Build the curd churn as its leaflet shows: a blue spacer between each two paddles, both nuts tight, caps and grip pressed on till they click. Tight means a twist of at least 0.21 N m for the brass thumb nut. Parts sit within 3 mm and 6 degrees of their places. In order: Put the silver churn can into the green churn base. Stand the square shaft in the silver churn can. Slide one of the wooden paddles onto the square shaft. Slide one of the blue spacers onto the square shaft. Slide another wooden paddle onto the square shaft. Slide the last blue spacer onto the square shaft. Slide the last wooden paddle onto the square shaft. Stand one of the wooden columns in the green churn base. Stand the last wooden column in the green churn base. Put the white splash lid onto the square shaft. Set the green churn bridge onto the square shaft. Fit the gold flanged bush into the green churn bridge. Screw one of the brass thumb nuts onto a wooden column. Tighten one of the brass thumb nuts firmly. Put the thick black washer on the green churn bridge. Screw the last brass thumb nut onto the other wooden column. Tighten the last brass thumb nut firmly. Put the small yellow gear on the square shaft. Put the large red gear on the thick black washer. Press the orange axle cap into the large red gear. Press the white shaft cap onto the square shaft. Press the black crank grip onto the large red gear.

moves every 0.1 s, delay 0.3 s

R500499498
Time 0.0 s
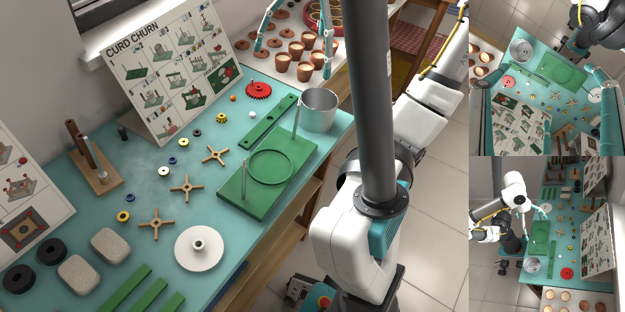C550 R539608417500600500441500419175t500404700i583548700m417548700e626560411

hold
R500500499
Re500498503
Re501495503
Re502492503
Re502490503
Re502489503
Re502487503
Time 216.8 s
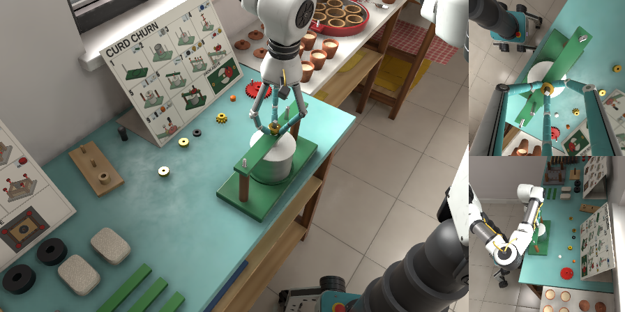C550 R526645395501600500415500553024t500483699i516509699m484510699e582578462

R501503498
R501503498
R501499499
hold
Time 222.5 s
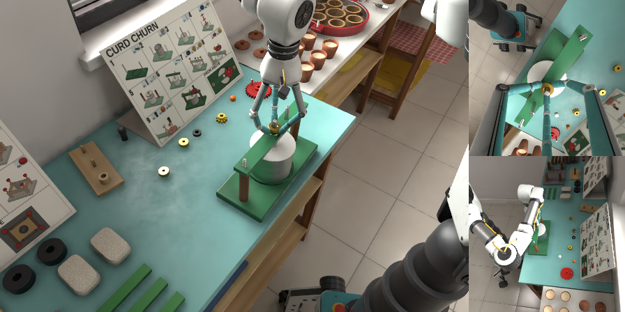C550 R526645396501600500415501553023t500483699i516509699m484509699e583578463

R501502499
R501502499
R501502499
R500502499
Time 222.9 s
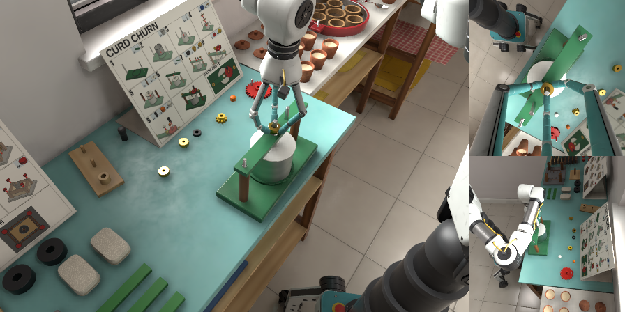C550 R526646396501600500415501553023t500483699i516509699m484509699e583578462

R500503499
R500503499
R501499499
hold
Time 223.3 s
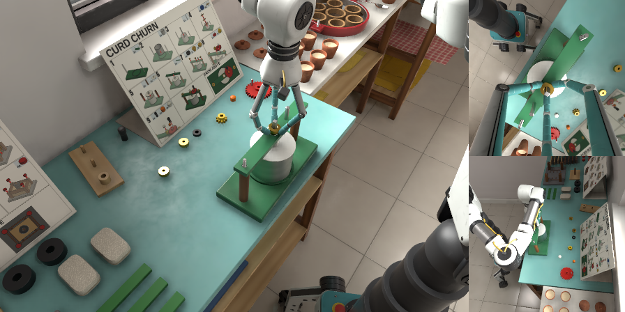C550 R526646396501600500415500553023t500483699i516509699m484509699e583579462

hold
hold
hold
hold
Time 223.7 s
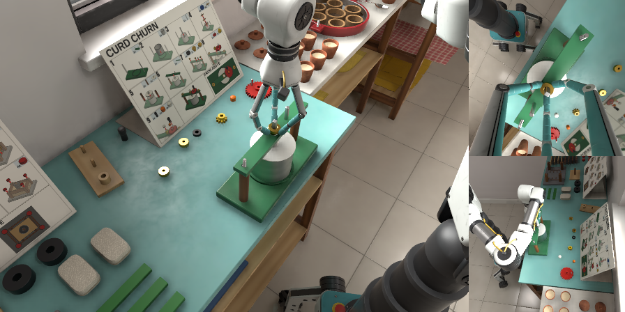C550 R526646396501600500415500553023t500483699i516509699m484509699e583579462

hold
R500498499
R500496498
R501495498
R501496497
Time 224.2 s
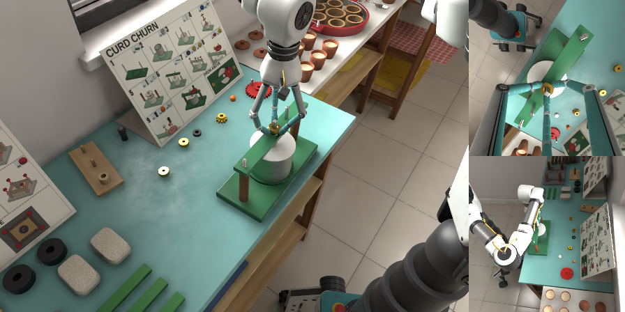C550 R526646396501600500415500553023t500483699i516509699m484509699e583579463

R502497497
R502499497
R501501498
R501502498
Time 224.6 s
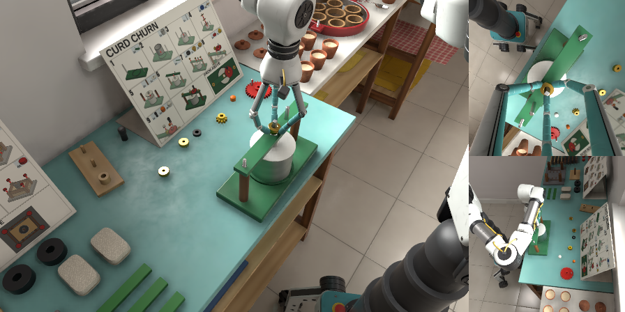C550 R526645395501600500416501553023t500483699i516509699m484509699e582579462

R501502498
R501502499
R501502499
R501503499
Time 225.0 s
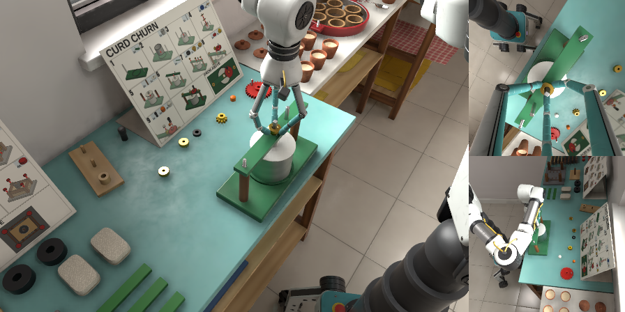C550 R526646395501600500415501553023t500483699i516509699m484509699e582579462

hold
R501499499
hold
hold
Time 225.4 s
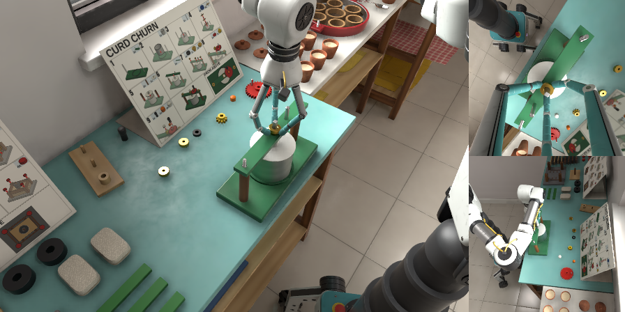C550 R526646395501600500415500553023t500483699i515509699m483509699e583579462

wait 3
Rt500512496i485491495m517491494
Rt500504499i495497499m506497499
Rt500499500i501500500m499500500
Ri501500500m499500500
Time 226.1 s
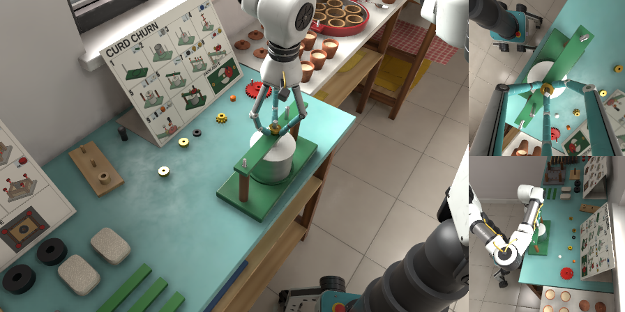C550 R526646395501600500415501553023t500483699i516509699m483509699e583579462

R500499498t500498500i501501500m499500500
Rt500498500i501501500m498501500
Rt500494500i504502500m496502500
Rm496502500
Rm498501500
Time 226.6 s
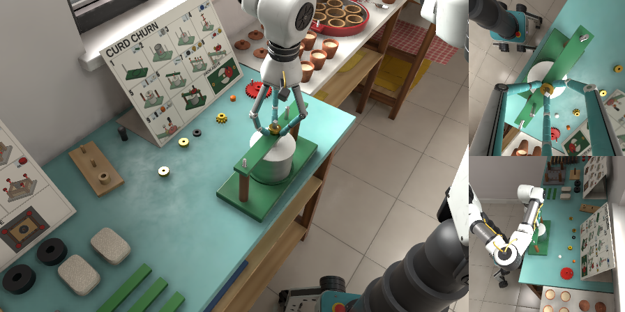C550 R526646395501600500415501553029t500480700i518511699m481511700e582579462

hold
R501498499
R502496500
R502495500
R502495500500500501500
hold
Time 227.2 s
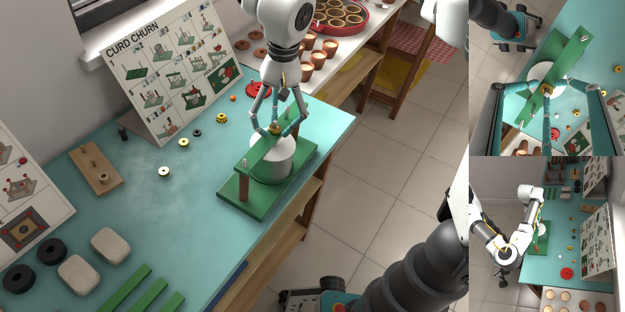C550 R526646395501600500415501553038t500475700i522512699m477512700e582579462

hold
hold
Rt500503500i498499500m503499500
Rt500505500i496498500m505497500
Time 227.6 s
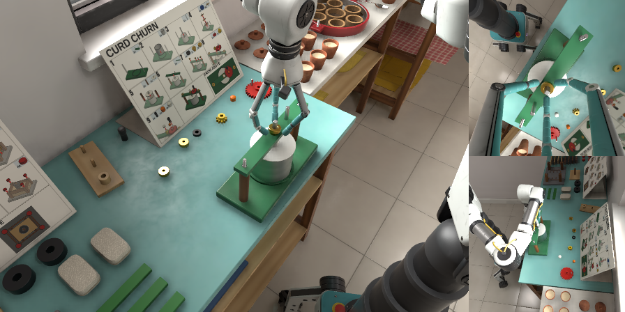C550 R526645396500600500416500553038t500475700i522512699m477512700e583578463

Rt500505500i496498500m505497500
Rt500505500i496498500m505497500
Rt500505500i496498500m505497500
Rt500501500i499499500m502499499
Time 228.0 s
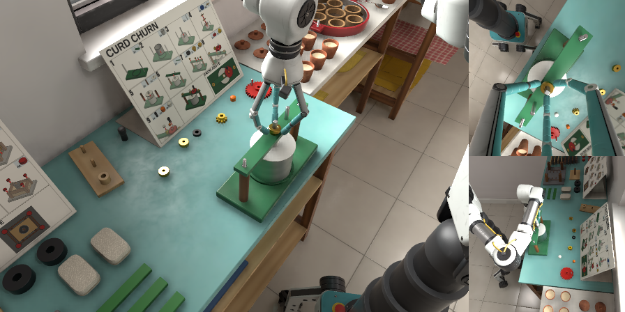C550 R526645396500600500415500553029t500479700i518511699m482510700e583578463

Rt500507498i491495497m510495496
Rt500513495i483490493m518490493
Rt500517494i478488491m522487491
hold
Rt500515495
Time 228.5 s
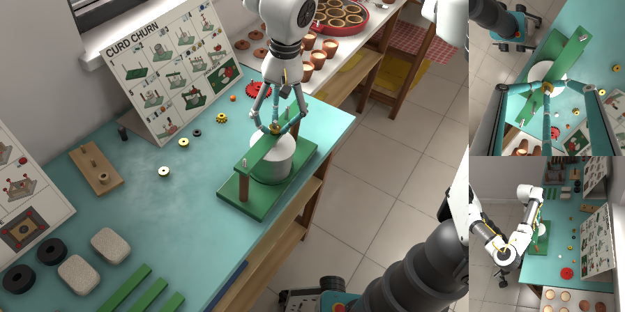C550 R526645396500600500415500553025t500482700i517510700m484509700e583578463

Ri480487492
hold
hold
R500497499
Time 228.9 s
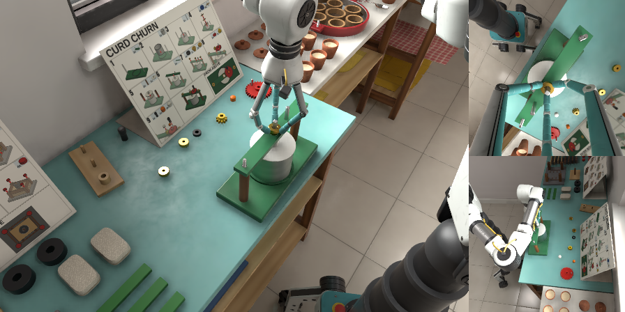C550 R526645396500600500415500553024t500483699i516510699m484509699e583578463

R500496499
R501495498
R501495497
hold
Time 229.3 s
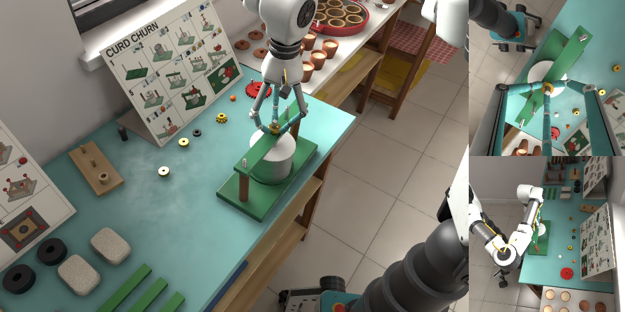C550 R526645396500600500415500553024t500483699i516510699m484509699e583578463

R501499497
hold
R501502498
hold
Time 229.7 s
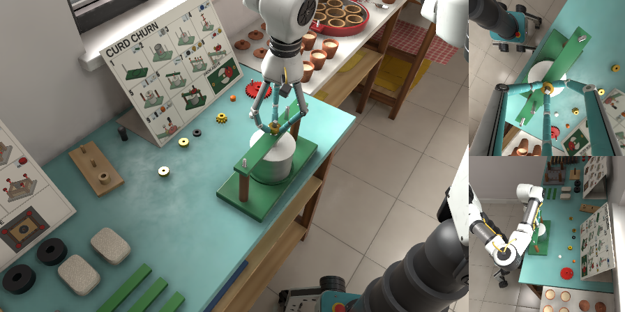C550 R526644395500600500415500553024t500483699i516510699m484509699e583578463

R501502499i479488491
R501502499
R501503499
R501503499
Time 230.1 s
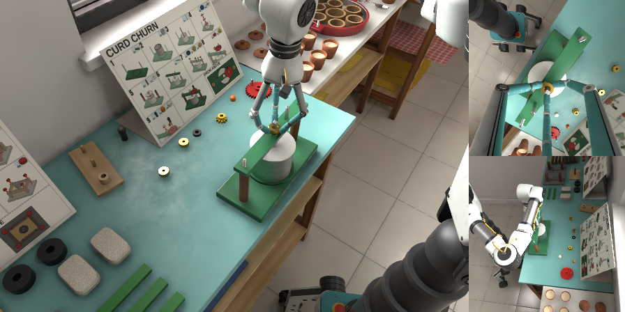C550 R526645395500600500415500553024t500483699i516510699m484509699e583578462

R501505499
R501499499
hold
hold
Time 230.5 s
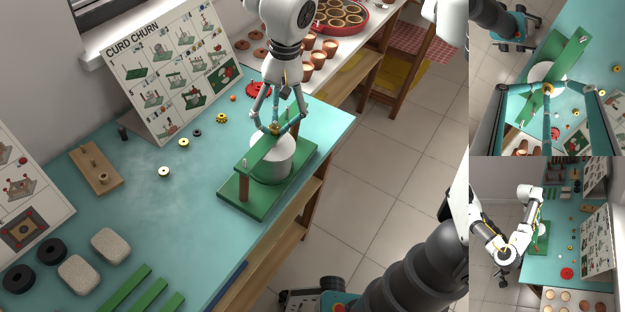C550 R526645395500600500415500553023t500483699i516510699m484509699e583579463

hold
hold
Rt500514495i480487492m522489491
hold
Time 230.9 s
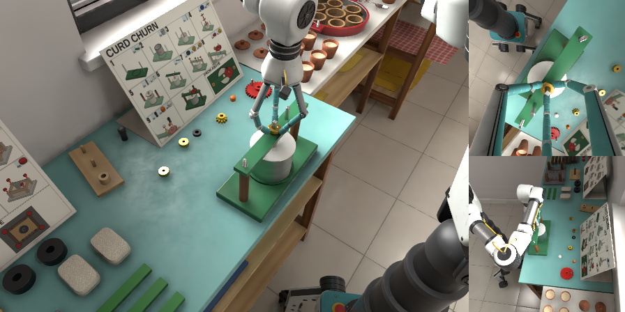C550 R526645395500600500415500553023t500483699i516510699m484509699e583579463

R501497498
R501495498
R501495499
R501496501
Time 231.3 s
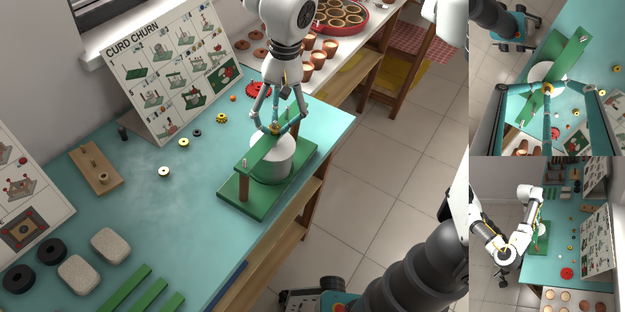C550 R526645395500600500415500553023t500483698i516510699m484510699e583579463

hold
R501499500
R500501499
R500502499
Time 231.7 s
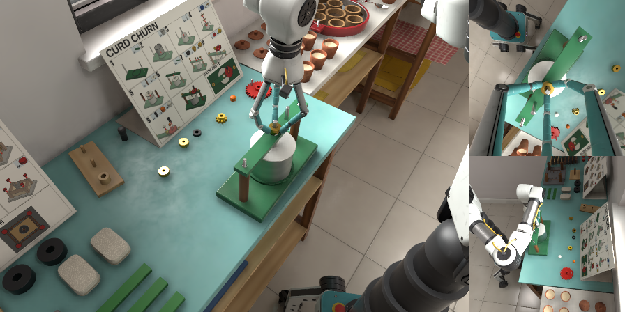C550 R526644396500600500415500553023t500483698i516509699m484510699e583578463

R501502499
R501502499i479489492m521487492
R501502499
R501503498
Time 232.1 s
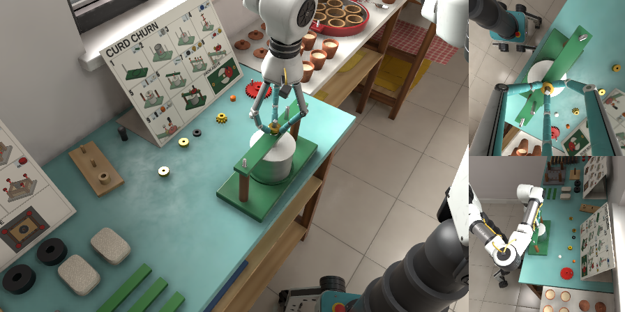C550 R526645396500600500415500553023t500483698i516509699m485510699e583578463

R501503498
R501503498
R501502498
hold
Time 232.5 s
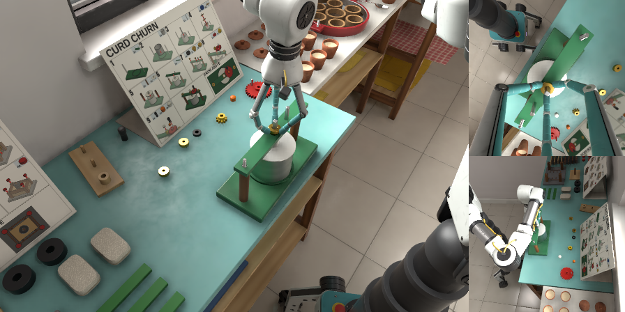C550 R526646396500600500415500553023t500483698i516510699m484509699e584579463

Rt500514496m522489491
R501499499
hold
hold
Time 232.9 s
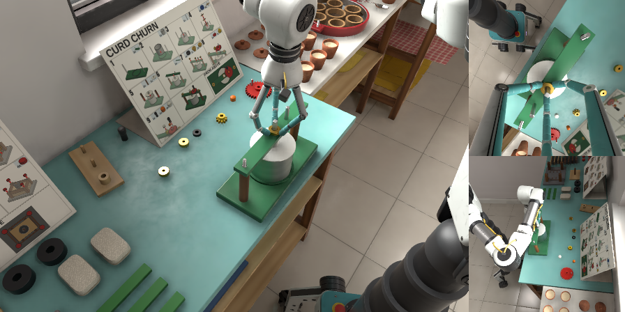C550 R526647396500600500415500553023t500483698i516510699m484509699e584579463

Rt500507498i489494496m511494496
Rt500501500i499500500m500500501
Rt500499500i501501500m499500500
Rt500499500i501501500m499501500
Rt500498500i501501500m498501500
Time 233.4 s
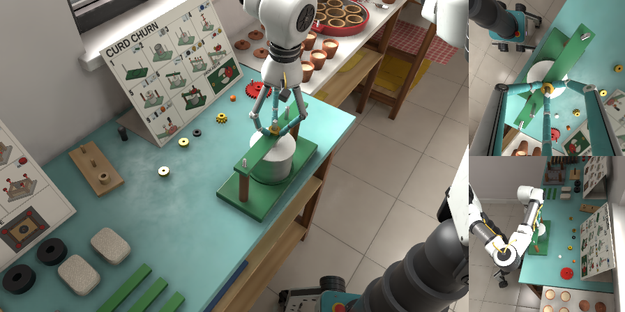C550 R526647396500600500415500553025t500482699i517510699m484509700e584579463

Rt500497500i502501500m498501500
Rm497502500
hold
hold
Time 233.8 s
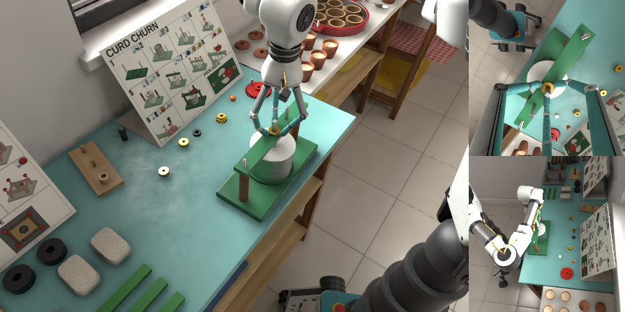C550 R526647396500600500415500553030t500479699i519512699m482510700e584579463

hold
R501492498
R501479499
R500469499t500499500
R498464500i501500500
R490468502500501500500t500498500m499500500
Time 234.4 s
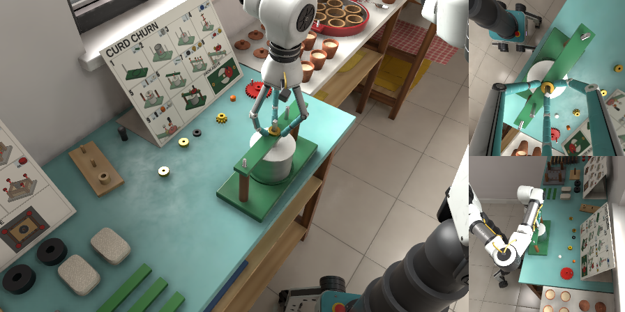C550 R526647396500600500415500553033t500478699i520512699m479512700e584579463

R477476508500503500500i501500500
R463489513500504500500t500498500i502500500m499501500
R452504519501505499500m499501500
R446518521501505500500t500499500i501501500
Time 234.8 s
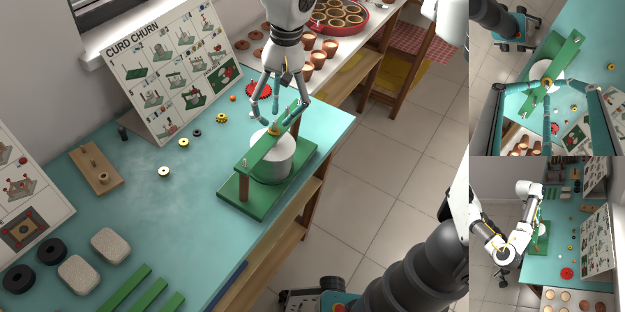C550 R525636396500600500416500554035t500476699i521512699m479512700e581576462

R444529522501506500500
R445536522500506501500t500499500i501501500m499500500e480511491
R447540521500505501500
R448542521501505501500
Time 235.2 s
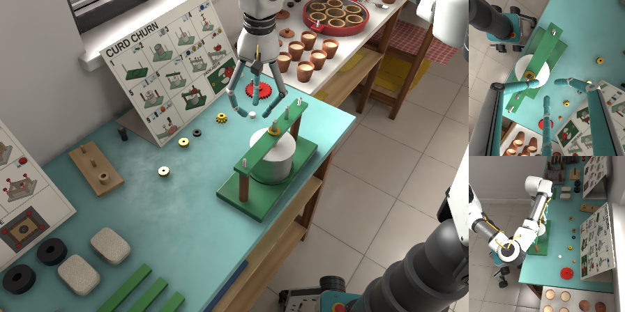C550 R510638402501600500419501558038t500475699i522513699m478513700e574579460

R448544521501505501500
R449546520501505501500t500499500m499501500
R450548520501505501500
R452548519501505502500
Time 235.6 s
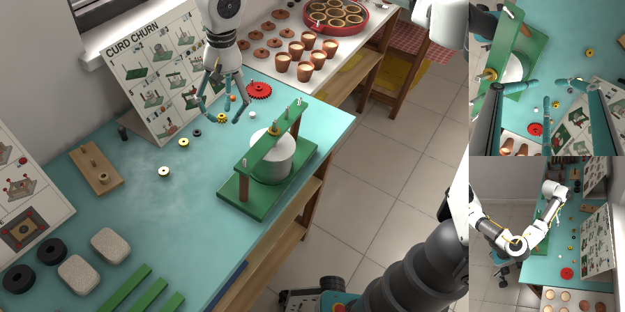C550 R492651409501600500422501563040t500474699i523514699m477513700e566583456

R454548519501505502500
R460546516501504502500
R470540512
R481529507500502501500
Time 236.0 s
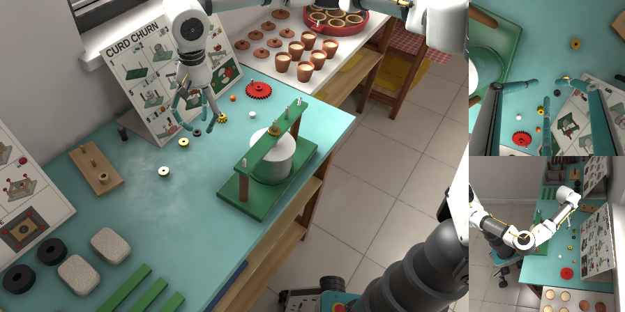C550 R478664415502600500426501567042t500473699i523514699m476514700e559588451

R491517503
R496507501
hold
R500499499501500501500
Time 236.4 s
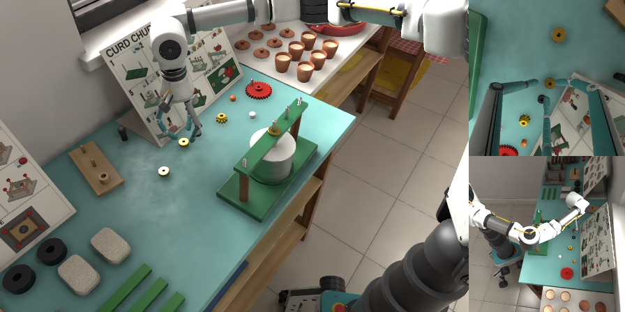C550 R467678420501600500428501570042t500473699i523514699m476514700e551594444

hold
hold
hold
hold
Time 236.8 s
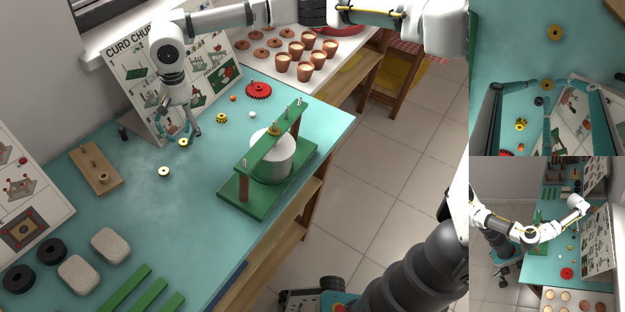C550 R466680421501600500429500570042t500473699i523514699m476514700e551594444

R501504498
R501510498
R501513498
R501512499499500501500
R501508499
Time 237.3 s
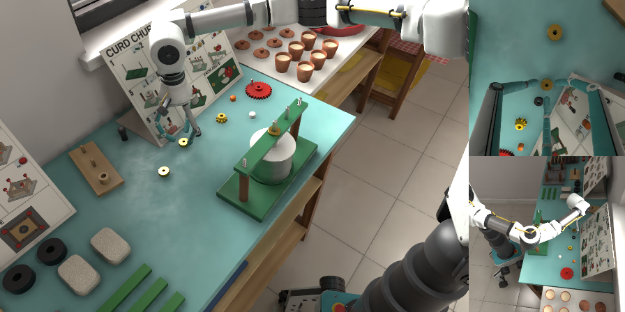C550 R466680421500600500429500570042t500473699i523514699m476514700e551594444

hold
R501501499500500500500
Rt500502500i498498500m503498500
Rt500504500i496497500m505497500
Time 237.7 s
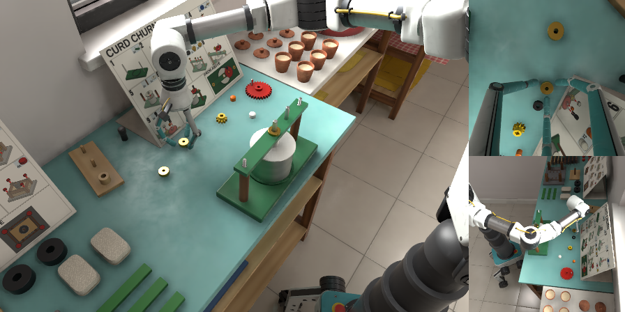C550 R466684420500600500428500570042t500473699i523514699m476514700e551596444

Rt500504500m505497500
Rt500504500i496498500m505497500
Rt500504500i496498500m505497500
Rt500504500i496498500m505497500
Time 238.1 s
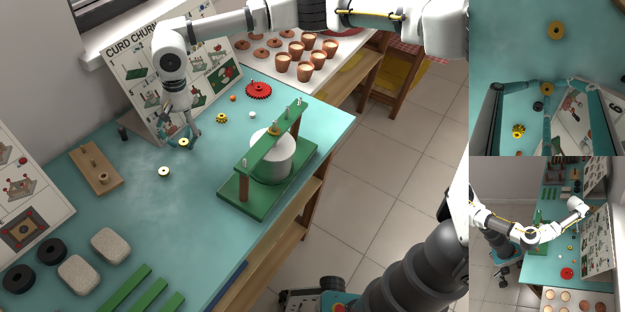C550 R466685420500600500428500570036t500475699i521512699m479512700e551596444

Rt500504500i499500500m501500499
Rt500502499i496498498m505498498
Rt500506498i489494496m512494496
Rt500511496i483490493m518489493
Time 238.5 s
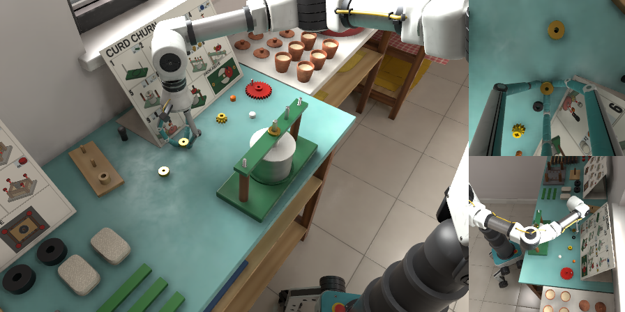C550 R466685420500600500428500570027t500480699i518510700m483509700e551596444

Rt500509497i487493496m513492495
hold
Rt500508498
hold
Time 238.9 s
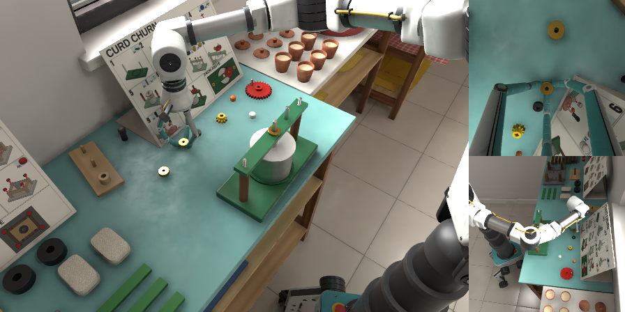C550 R466685420500600500428500570024t500481699i517509699m485509699e551596444

hold
R506488499500498500500
R514478500500496500500
R528468501500491500500
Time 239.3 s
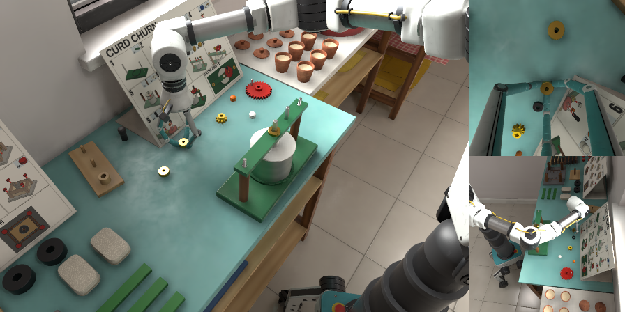C550 R466685420500600500428500570024t500481699i517509699m485509699e551596444

R543463501500486500500
R554461501500483500500
R560460502500481500500t500510497i485493495m514492495
R563461502500481499500t500511496i484492494m516491494
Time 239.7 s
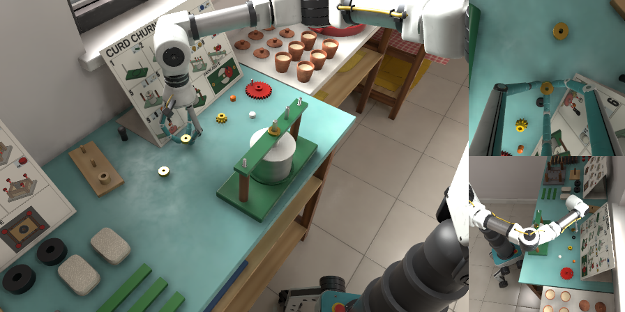C550 R469680421500600500426500567024t500481699i517509699m485509699e554594447

R564462501500481499500t500513496i482491494m518490493
R565462501500481499500
R564461501500481499500t500512497m518489493
R563459502500481499500
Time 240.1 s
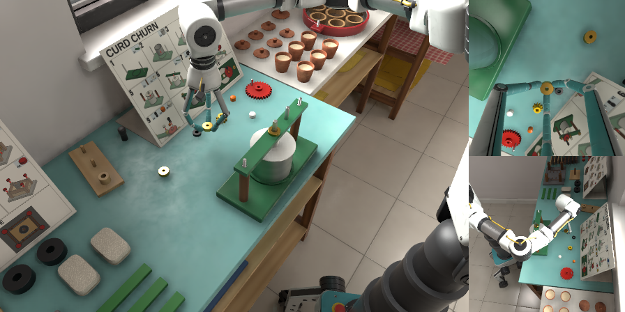C550 R486668422499600500414499551024t500481698i516509699m485509699e569588456

R562458502500481498500
R562458502500481498500
R562459501499480499500
R563463501499480499500
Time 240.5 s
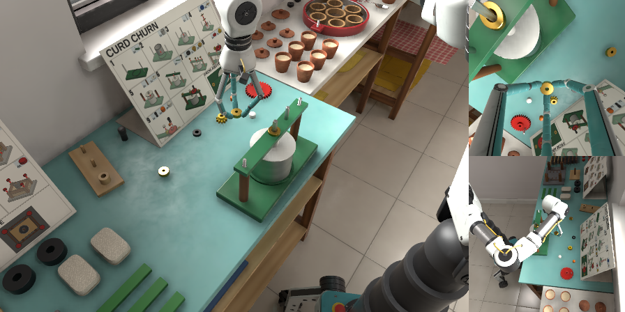C550 R506656422499600500405499533024t500482699i516509699m485508699e586580463

R562468501499480499500
R555478501500483499500
R545487500500488499500
R529494499500493499500
